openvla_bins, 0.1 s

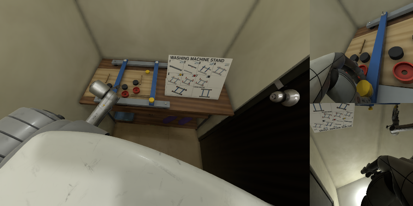R 281 406 368, 50 -67 -55, -60 -73 35, 104, tips 9 -10 133, 25 112 135, 7 113 135, -11 113 131. L -323 -48 777, 1 52 85, 54 71 -44, 39, tips 14 -23 134, 26 -78 135, 6 -79 135, -11 -45 63. Base. Camera 718, 0 -53 -85

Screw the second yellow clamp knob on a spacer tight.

128 128 128 128 128 128 255 128 128 128 128 128 128 128 128 128 128 128 128 128 128 128 127 123 121 95 128 128 128 128 128 128 128 128 128 128 128 128 128 128 128
